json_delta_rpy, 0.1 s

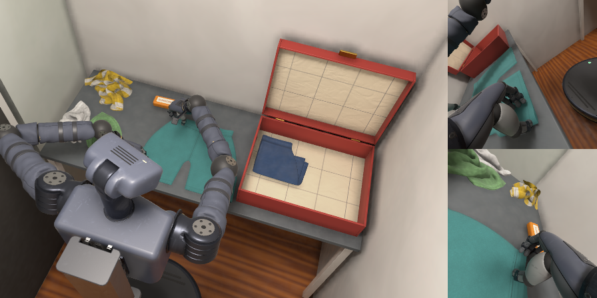R 671 79 30, 7 -3 -100, 43 90 0, 37, tips 15 21 125, 21 73 125, 4 73 125, -12 73 122, -28 75 109. L 392 161 25, 0 0 -100, -9 100 0, 36, tips 15 -21 125, 21 -73 125, 4 -73 125, -12 -73 122, -27 -75 109. Base. Camera -348 -343 1484, 54 11 -83, 30 -95 7

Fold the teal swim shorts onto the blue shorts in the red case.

{"right": {"position": {"x": 0.2, "y": 0.1, "z": -0.7}}, "left": {"position": {"x": 0.3, "y": -0.1, "z": -1.3}}}
